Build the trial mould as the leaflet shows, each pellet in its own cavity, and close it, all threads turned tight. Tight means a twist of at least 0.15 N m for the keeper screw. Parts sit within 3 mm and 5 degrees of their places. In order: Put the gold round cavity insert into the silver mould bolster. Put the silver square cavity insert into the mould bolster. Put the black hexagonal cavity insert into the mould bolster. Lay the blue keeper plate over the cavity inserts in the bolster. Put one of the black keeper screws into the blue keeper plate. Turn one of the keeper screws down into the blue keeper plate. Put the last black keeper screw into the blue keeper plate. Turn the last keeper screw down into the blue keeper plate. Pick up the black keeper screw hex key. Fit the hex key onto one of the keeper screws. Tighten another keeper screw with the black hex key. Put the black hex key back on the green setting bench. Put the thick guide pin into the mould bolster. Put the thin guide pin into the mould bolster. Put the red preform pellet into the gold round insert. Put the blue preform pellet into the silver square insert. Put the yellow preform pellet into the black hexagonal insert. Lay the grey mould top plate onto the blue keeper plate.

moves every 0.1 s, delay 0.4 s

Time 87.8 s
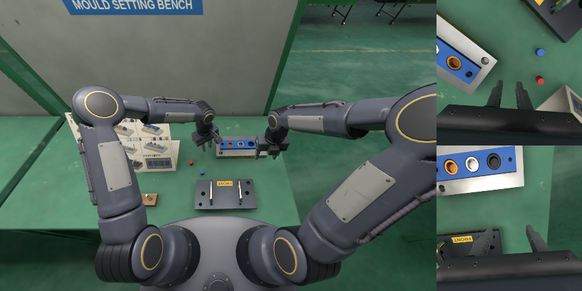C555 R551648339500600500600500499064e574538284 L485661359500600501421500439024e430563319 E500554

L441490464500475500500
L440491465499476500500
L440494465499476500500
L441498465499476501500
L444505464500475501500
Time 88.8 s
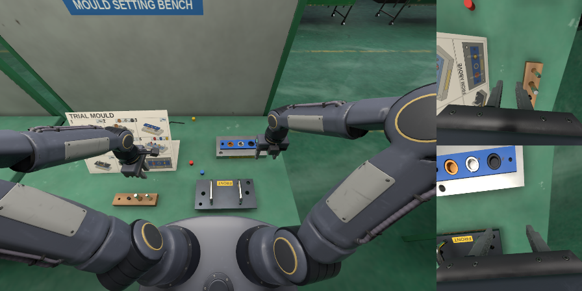C555 R551648339500600500600500499064e575538285 L424654322500600500502500400024e413539268 E500554

L492510489499489500500
hold
hold
hold
L500499499
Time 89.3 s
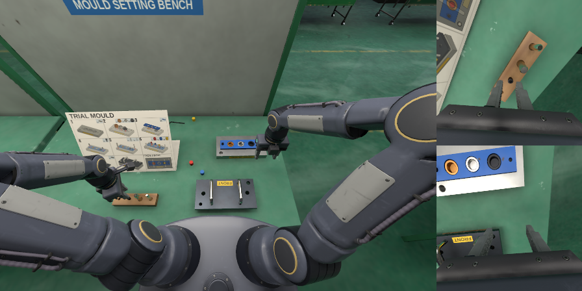C555 R551648340501600500600499499064e575538285 L405666306500600501547500412024e411539266 E500554

hold
L501505499
L501515500501501500500
L501520500
L500518499
L501512499500500501500e491508509
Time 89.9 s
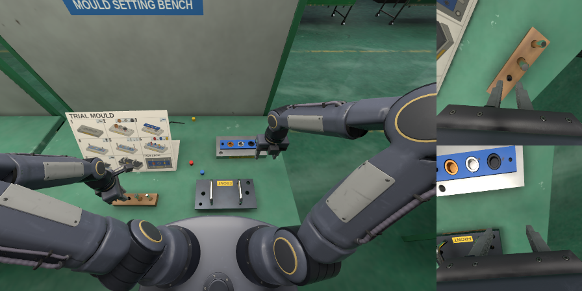C555 R551648340501600500600499499064e575538285 L404667305500600500550500413024e410540267 E500554

L501505499e495504504
hold
hold
L500499499500500500476
hold
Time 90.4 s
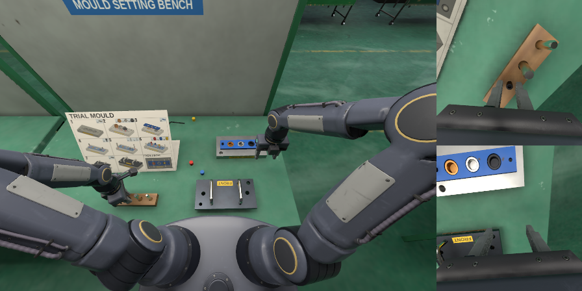C555 R551648339501600500600499499064e575538285 L405675305500600500549500413024e405544274 E500554

hold
hold
hold
hold
hold
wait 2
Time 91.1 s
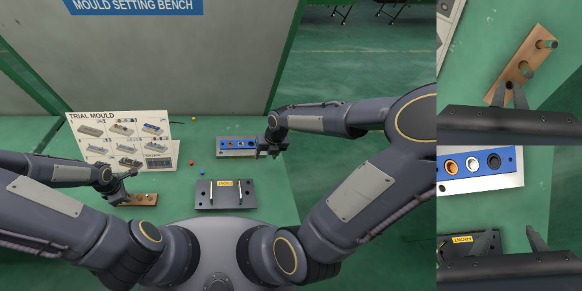C555 R551648339501600500600499499064e575538285 L405675305500600500549500413012e405545274 E500554

hold
L501500499
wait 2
L502487499500499500500
L503475501500496500500
L508467507500485500500
L516467514500473500500
L526470524500464500500
L533476530500459499500
L537483534501457499500
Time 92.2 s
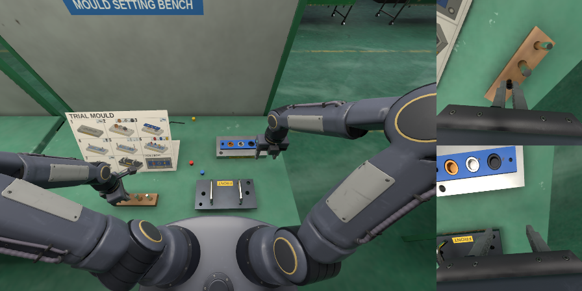C555 R551648339501600500600499499064e575538285 L405670306499600500551501414011e408542269 E500554

L541486536501455500500
L542490535500456500500
L542492535500455499500
L543494535501455499500
L544496534501455500500
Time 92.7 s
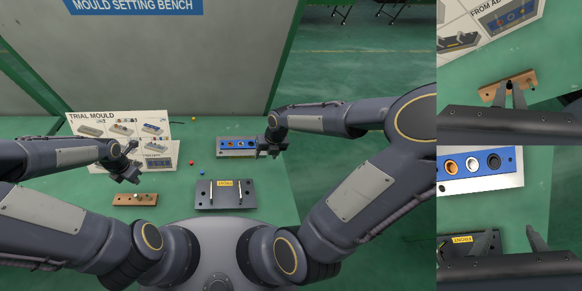C555 R551648340501600500600499499064e574538285 L419656319500600500593500462011e415538268 E500554

L544499533500455500500
L543501533500455500500
L542503534501454500500
L538504535501455500500e526512534
L535505537501455499500
